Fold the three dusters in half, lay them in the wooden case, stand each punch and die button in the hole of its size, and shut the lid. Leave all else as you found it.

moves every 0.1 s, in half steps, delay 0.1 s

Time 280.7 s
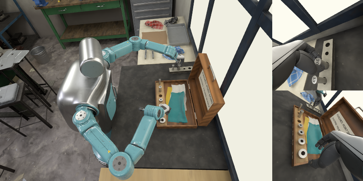C550 R516718375499600500569501573050t515514625i521579626m504580626e465671294 L565734503500600500419500441018t516470624i521438625m504437625e478680519

Li499513496m500507498
Lt501482494
hold
hold
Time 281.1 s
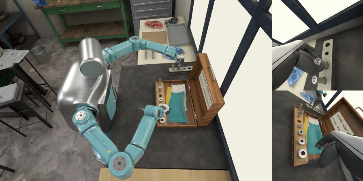C550 R516718375499600500569501573050t515514625i521579626m504580626e465671294 L565734503500600500419500441017t516470624i521438625m504438625e478680519

L500496500
L500492500
L500486500
L500482500
L500476500
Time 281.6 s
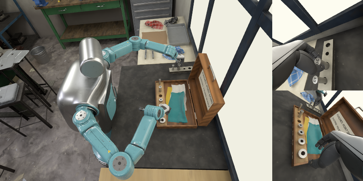C550 R516718375499600500569501573050t515514625i521579626m504580626e465671294 L565733503500600500419500441017t516470624i521438625m504438625e478680519

L500470500
L500464500
L500462500
L500456500
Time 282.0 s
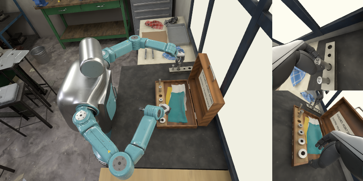C550 R516718375499600500569501573050t515514625i521579626m504580626e465671294 L565727503500600500419500441017t516470624i521438625m504438625e478678520

L499454498
L497460495e501478502
L496466486500502500500
L492468477500506500500
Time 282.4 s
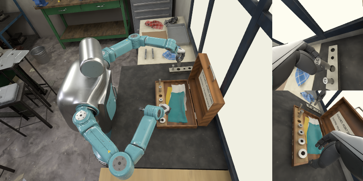C550 R516718375499600500569501573050t515514625i521579626m504580626e465671294 L565718502500600500419500441017t516470624i521438625m504438625e478674520

L485466467500508500500
L479474457500514500500
L471488445500518500500
L462496439500520500500
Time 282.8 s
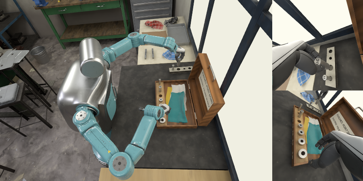C550 R516718375499600500569501573050t515514625i521579626m504580626e465671294 L562712496500600500416500446017t516470624i521438625m504438625e478672520

L457496435498522501500
L455496434498522501500t500482494
L454498432500522500500e498494501
L455498431500520500500
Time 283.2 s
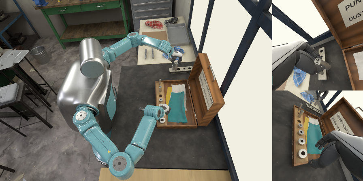C550 R516718375499600500569501573050t515514625i521579626m504580626e465671294 L553712482500600500408500460017t515470624i521438625m504438625e476672522

L458498432498520501500
L461500432498518501500
L462502431500518500500
L464502430500518500500
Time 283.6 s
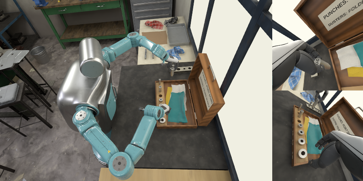C550 R516718375499600500569501573050t515514625i521579626m504580626e465671294 L544712468500600499404500473017t515470624i521438625m504438625e477672521

L462504431500518500500e517498479
L462504434500516500500e517496479
L461506437498516501500e518500476
L460510438499518503500e518506476
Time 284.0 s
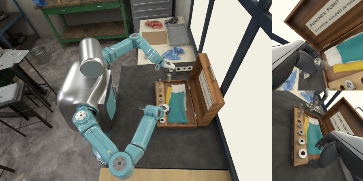C550 R516718375499600500569501573050t515514625i521579626m504580626e465671294 L536713454501600500401501486017t515470624i521438625m504438625e481672517

L456516440501518502500e518508476
L454524444500516500500e515512479
L453530450500516500500e513516480
L459536462498514501500e507518486
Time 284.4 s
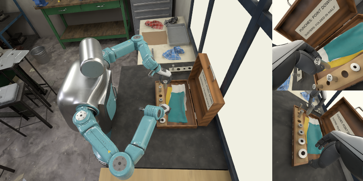C550 R516718375499600500569501573050t515514625i521579626m504580626e465671294 L527716441500600500400500498017t515470624i521438625m504438625e484674512

L468538476498510501500
L477532486
L484526494500502500500
L492514498500502500500
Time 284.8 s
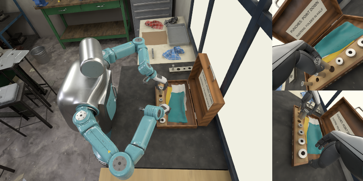C550 R516718375499600500569501573050t515514625i521579626m504580626e465671294 L520724435500600499400500506017t515470624i521438625m504438625e485678510

hold
hold
hold
hold
L500498500502500496500
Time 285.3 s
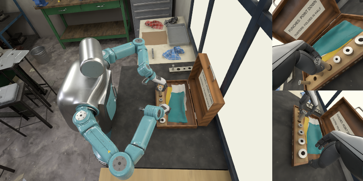C550 R516718375499600500569501573050t515514625i521579626m504580626e465671294 L519726435500600499400500506017t515470624i521438625m504438625e485679510

L499500498505500492500
hold
L500502500
L500504500502500499500
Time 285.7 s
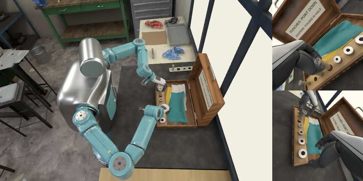C550 R516718375499600500569501573050t515514625i521579626m504580626e465671294 L519726435503600501400503506017t515470624i521438625m504438625e485680509

L500506500
L500506500
L500508500
L500508500
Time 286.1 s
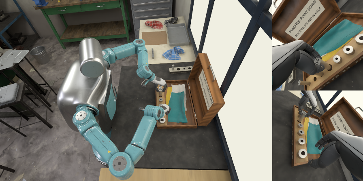C550 R516718375499600500569501573050t515514625i521579626m504580626e465671294 L519728435504600502400504506017t515470624i521438625m504438625e485680509

L499508498
L500506500
L500506500
L500506500
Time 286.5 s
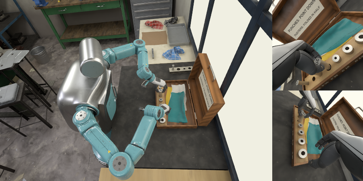C550 R516718375499600500569501573050t515514625i521579626m504580626e465671294 L519730435504600502400504507017t515470624i521438625m504438625e485682509

L500508500
L500508500
L500506500t501483495m501508497
L500506500
